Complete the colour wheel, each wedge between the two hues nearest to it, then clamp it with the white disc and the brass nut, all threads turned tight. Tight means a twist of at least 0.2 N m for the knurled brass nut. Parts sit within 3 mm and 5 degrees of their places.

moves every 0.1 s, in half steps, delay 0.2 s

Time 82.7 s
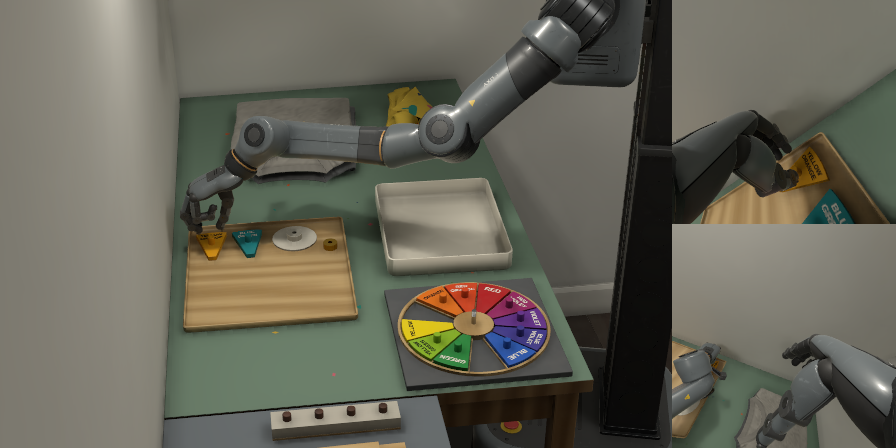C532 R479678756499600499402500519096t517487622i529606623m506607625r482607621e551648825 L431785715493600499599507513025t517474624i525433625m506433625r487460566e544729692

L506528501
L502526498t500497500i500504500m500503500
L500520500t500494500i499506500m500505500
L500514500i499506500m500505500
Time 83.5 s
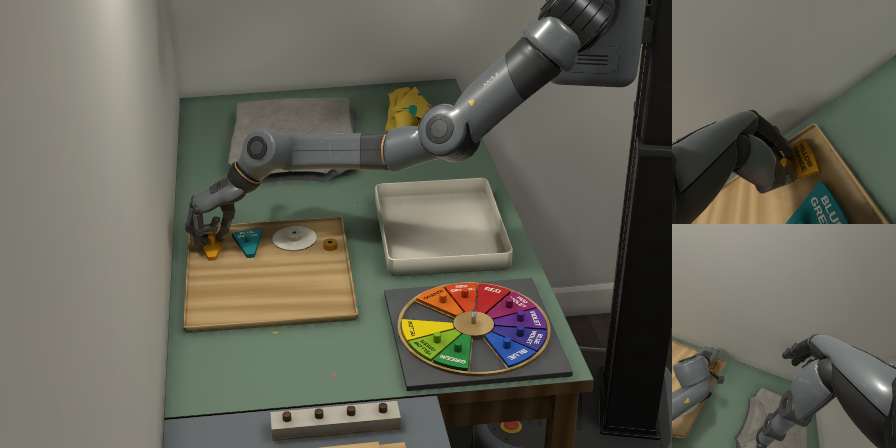C532 R479678756499600499402500519096t517487622i529606623m506607625r482607621e551648825 L432792715493600499599507513013t517469624i525440625m506438625r487460566e545730694

Lt500494500i500502499m500500499
Lt501495498i500504498m500503498
Lt501490496i499506497m500506497r500500498
Lt502485494i499510497m500509496r500500497
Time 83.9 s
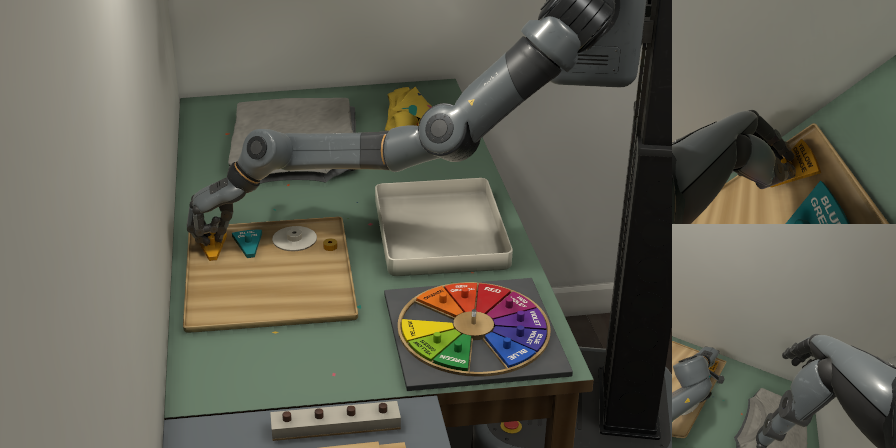C532 R479678756499600499402500519096t517487622i529606623m506607625r482607621e551648825 L432792715493600499599507513005t516465624i524445625m506441625r487460566e545730694

L500496500
L500476500r500500497
L504454497t502485495i499507497m500508497r500500497
L522440481500494500500
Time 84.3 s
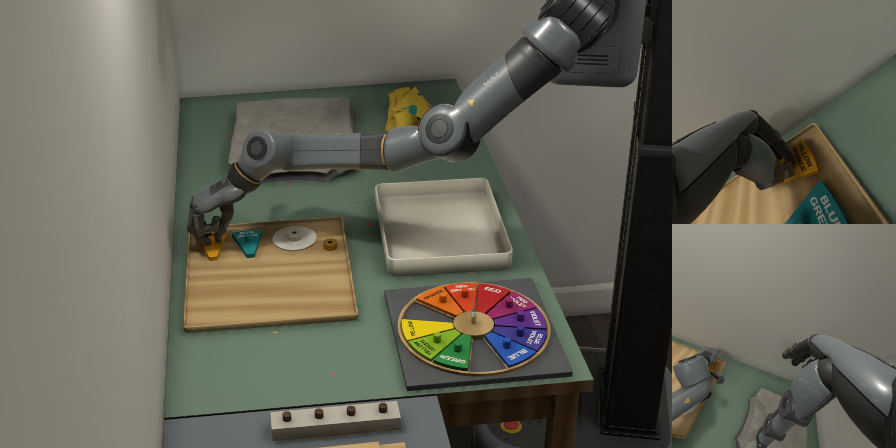C532 R479678756499600499402500519096t517487622i529606623m506607625r482607621e551648825 L432792715493600499599507513002t516463623i524447625m506442624r487460564e545730694

L543440459500488500500r500500497
L562452435500482500500e555528430
L574466416500478500500
L582476407500474500500r500499498
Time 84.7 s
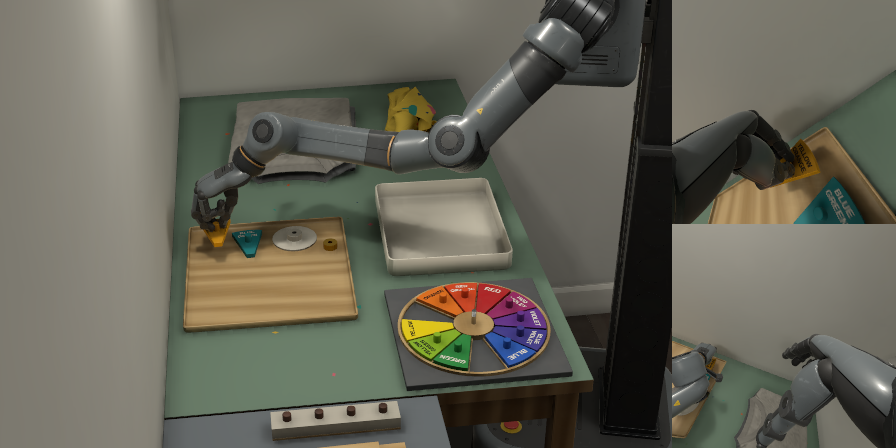C532 R479678756500600499402500519096t517487622i529606623m506607625r482607621e551648825 L435783713493600499598507516002t516463623i524448624m506442624r487460561e550733687

L586484405500472498500
L589490410500472498500
L593494414500472498500i500506498r500499499
L596498419500470498500
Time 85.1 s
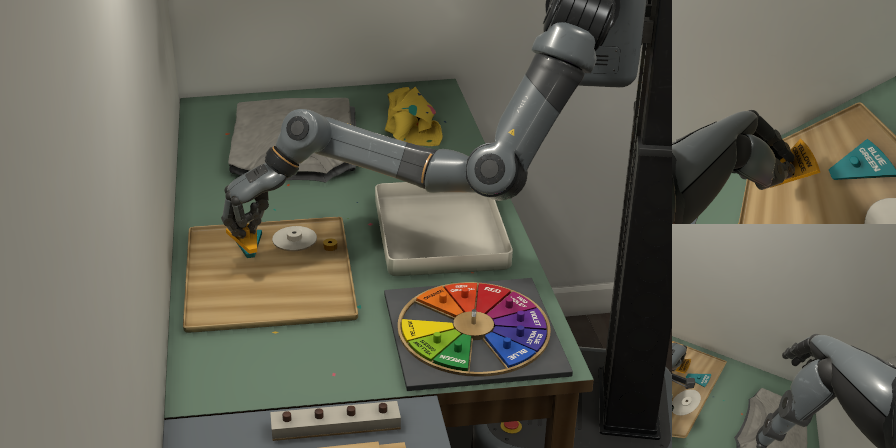C532 R479678756500600499402500519096t517487622i529606623m506607625r482607621e551648825 L453775692493600497593508535002t516463623i524448624m506442625r487459558e565739673

L600500421500470500500e589510466
L603502428498470500500e592506473
L607502430498468498500e593504481
L610500437500468498500e594502491
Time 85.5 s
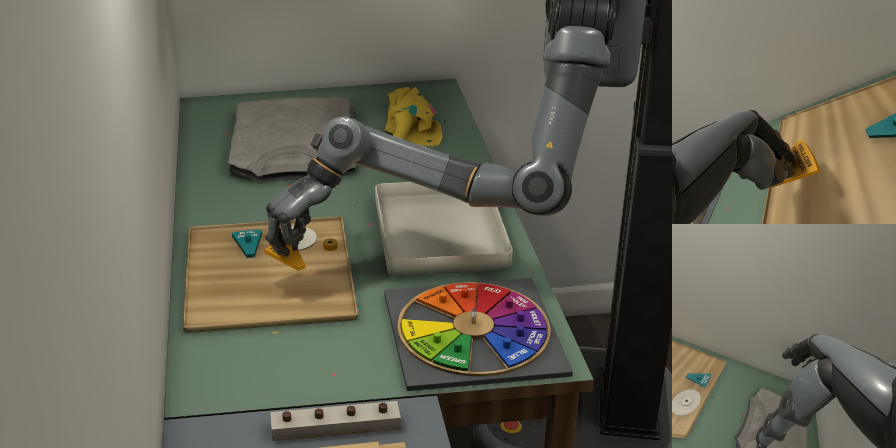C532 R479678756500600499402500519096t517487622i529606623m506607625r482607621e551648825 L471774677493600497586508551002t516463623i524448625m506442625r487458557e584743665

L614502443500468498500e597500497
L615504449500466500500e598496504
L617508451500466500500e600490510
L618512458500466498500e600486520
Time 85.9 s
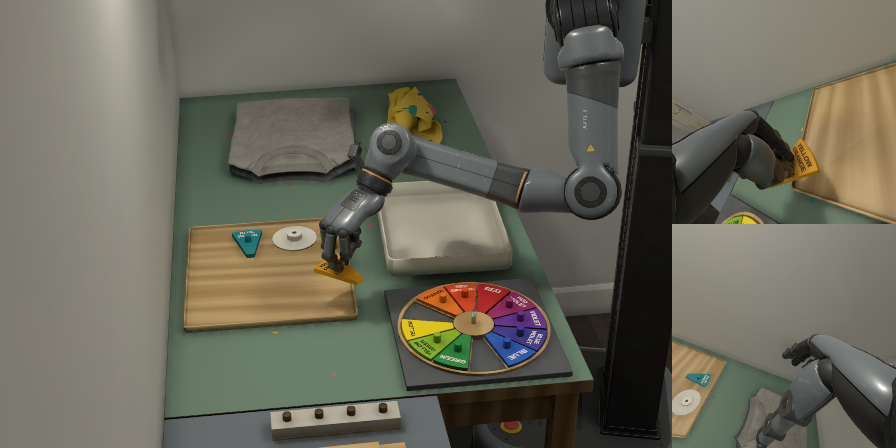C532 R479678756500600499402500519096t517487622i529606623m506607625r482607621e551647825 L494774663494600495572508569002t516463623i524448625m506442625r487458557e605743662

L617520464500466498500e597482528
L598532475498472498500e579484528
L572544484498478498500e559486525
L537544492e530494518
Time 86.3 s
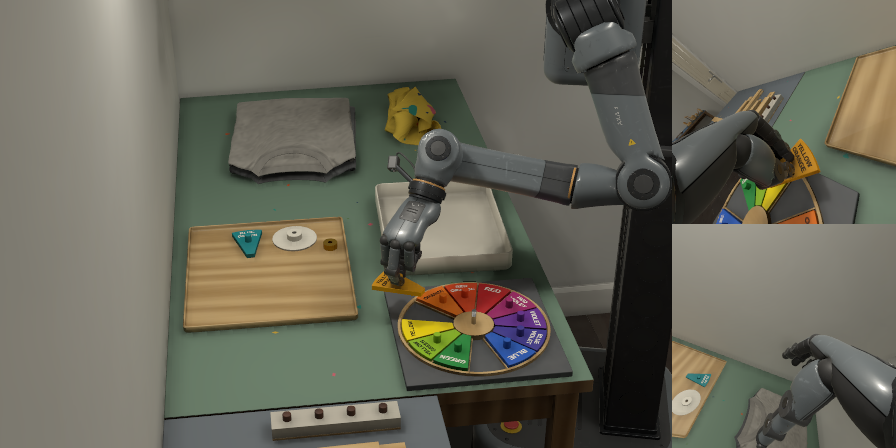C532 R479678756500600499402500519096t517487622i529606623m506607625r482607621e551647825 L522777652496600494550507586002t516463623i524448625m506442625r487458557e627740666

L512538497500496500500e509500509
L500524500
hold
hold
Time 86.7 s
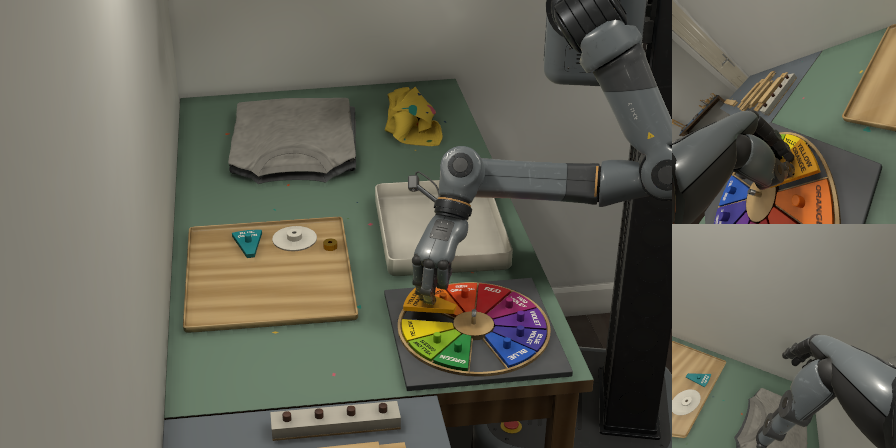C532 R479678756499600499402500519096t517487622i529606623m506607625r482607621e551648825 L532785650497600493541508591002t516463623i524448625m506442625r487458557e635739670

hold
L500506500500500498500
L498512500500502498500
L498514500500502498500
